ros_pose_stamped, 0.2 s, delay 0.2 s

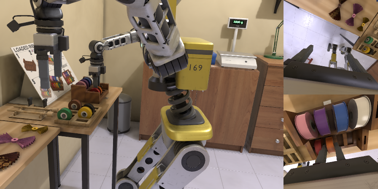R 316 -364 62, 0 0 -100, -18 -98 0, 26. L 363 233 268, 0 0 -100, 0 -100 0, 110. Base. Camera 160 914 458, -6 -95 -31, -100 4 6
right_pose: {position: {x: 0.3156, y: -0.3637, z: 0.0622}, orientation: {x: 0.996, y: -0.089, z: -0.002, w: 0.001}}
right_gripper: {position: 0.0257}
left_pose: {position: {x: 0.3626, y: 0.2331, z: 0.2684}, orientation: {x: -1.000, y: -0.001, z: 0.000, w: 0.000}}
left_gripper: {position: 0.1100}
base: {forward: 0.0000, left: 0.0000, turn_left: 0.000}

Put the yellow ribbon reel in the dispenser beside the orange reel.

right_pose: {position: {x: 0.3168, y: -0.3499, z: 0.1042}, orientation: {x: 0.996, y: -0.089, z: -0.001, w: 0.000}}
